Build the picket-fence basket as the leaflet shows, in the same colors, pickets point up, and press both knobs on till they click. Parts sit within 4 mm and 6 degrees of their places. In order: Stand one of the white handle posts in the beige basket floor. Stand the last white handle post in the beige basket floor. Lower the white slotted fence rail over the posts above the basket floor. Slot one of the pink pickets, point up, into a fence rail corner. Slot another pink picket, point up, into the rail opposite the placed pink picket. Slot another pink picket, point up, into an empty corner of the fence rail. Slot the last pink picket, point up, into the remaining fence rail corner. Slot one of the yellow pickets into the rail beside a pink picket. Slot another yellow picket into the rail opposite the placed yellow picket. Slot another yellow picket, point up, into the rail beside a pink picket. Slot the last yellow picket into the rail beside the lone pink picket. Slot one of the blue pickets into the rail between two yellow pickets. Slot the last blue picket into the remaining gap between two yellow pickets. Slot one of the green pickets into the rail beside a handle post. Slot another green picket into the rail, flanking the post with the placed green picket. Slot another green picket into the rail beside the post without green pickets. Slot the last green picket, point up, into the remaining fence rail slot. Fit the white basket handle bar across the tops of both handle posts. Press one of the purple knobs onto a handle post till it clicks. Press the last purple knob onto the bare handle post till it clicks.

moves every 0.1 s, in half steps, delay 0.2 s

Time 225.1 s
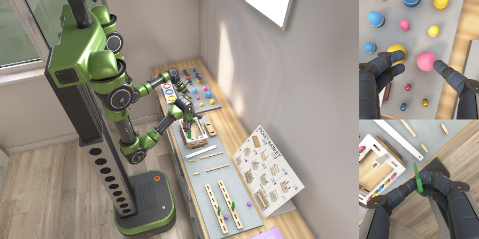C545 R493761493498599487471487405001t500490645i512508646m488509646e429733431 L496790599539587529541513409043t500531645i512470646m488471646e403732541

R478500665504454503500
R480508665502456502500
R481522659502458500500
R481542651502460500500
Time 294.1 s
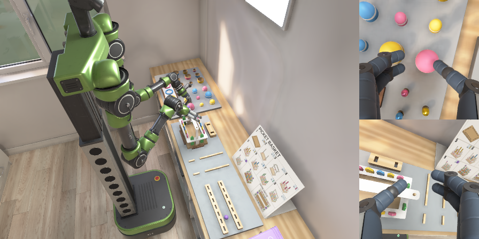C545 R509759502577563504545450426038t500472645i512527647m488527647e420742421 L496799599539587529541512409043t500531645i512470646m488471646e403741541

R533518364432456461500
R532520366431458467500
R532522366430460475500
R534526366430462481500
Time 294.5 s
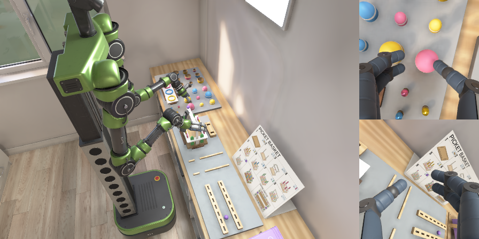C545 R514761482588546507545422457038t500472645i512527647m488527647e410740414 L496799599539587529541512409043t500531645i512470646m488471646e403741541

R534528368429462487500
R534530368430464494500
R532530368429466499500
R532532366429466506500
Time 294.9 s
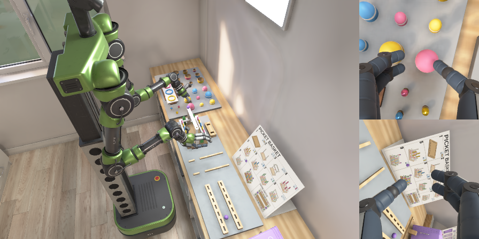C545 R521765457592538512538408508038t500472645i512527647m488527647e398737416 L496799599539587529541512409043t500531645i512470646m488471646e404741541

R534534366430466512500
R534538366433466519500
R534540366433464525500
R535542364436462532500
